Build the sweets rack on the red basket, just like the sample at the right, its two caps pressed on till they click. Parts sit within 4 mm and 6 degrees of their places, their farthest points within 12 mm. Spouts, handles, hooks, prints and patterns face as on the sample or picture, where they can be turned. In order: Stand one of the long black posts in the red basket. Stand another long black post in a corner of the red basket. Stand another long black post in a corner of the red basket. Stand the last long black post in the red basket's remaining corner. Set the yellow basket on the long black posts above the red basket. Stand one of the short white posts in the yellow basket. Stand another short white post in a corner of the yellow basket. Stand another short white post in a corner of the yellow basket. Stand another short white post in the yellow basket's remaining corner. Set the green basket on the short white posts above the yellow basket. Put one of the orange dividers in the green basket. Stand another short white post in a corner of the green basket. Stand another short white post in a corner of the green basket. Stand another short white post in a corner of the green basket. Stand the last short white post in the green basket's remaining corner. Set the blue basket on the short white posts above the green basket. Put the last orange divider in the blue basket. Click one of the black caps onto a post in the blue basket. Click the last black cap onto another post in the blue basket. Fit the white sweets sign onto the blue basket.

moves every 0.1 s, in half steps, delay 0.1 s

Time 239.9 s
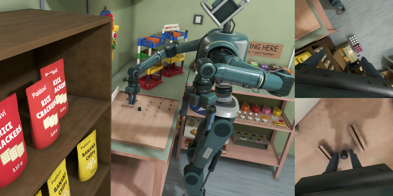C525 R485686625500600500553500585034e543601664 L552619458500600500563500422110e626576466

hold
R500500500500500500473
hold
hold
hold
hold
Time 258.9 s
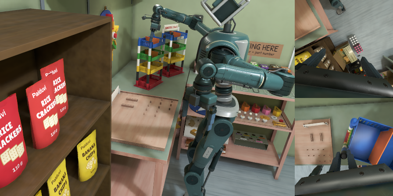C525 R510595698483599500503501600020e589562717 L553619458500600500563500422110e626576466

R498502502
R498500502500500500514
hold
hold
R500500500
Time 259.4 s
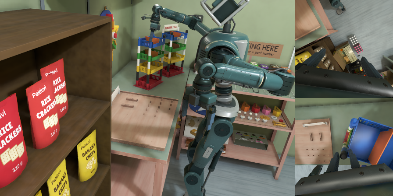C525 R510595699484599500503501600034e589562717 L552619458500600500563500422110e626576466

R500496500
R500476500
R495454495500498500500e490474490
R475446474505488503500
R450454450509474504500
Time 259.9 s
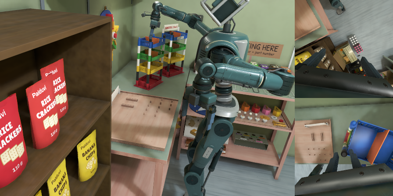C525 R508587697483598500500500600034e586557715 L552619458500600499563500422110e626576466

R433480435512466508500
R430508432512464510500
R437534436510464510500
R443550444510464512496
R448560453510466512500
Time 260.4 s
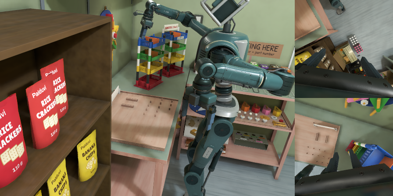C525 R491590680474597503469488594030e572556707 L552619458500600499563500422110e626576466

R453564458510464512500
R458564461508464513500
R462564462506464513500
R462566462506464513500
R462566462505462513500e487526494
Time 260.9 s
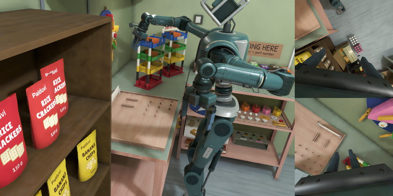C525 R480607670463593501443476578030e566564705 L552619458500600500563500422110e626576466

R462566462505462515500e487530494
R464566462503464516500e487536494
R465566464503464516500
R463568464503462516500
R462568460501462516500
